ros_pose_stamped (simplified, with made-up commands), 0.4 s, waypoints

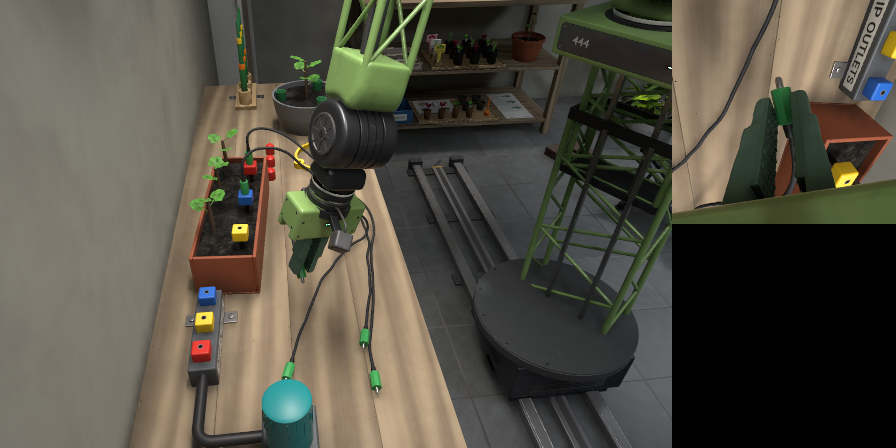R 924 -18 102, 28 -16 -95, 95 -8 29, 13. Base. Camera 1237 485 646, -48 -63 -61, -80 60 0
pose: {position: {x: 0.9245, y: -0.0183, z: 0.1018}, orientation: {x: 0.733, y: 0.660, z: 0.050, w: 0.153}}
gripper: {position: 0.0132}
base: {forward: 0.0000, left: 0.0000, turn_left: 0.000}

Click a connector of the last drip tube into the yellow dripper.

pose: {position: {x: 0.9407, y: -0.0938, z: 0.1385}, orientation: {x: 0.643, y: 0.703, z: -0.101, w: 0.288}}
gripper: {position: 0.0000}
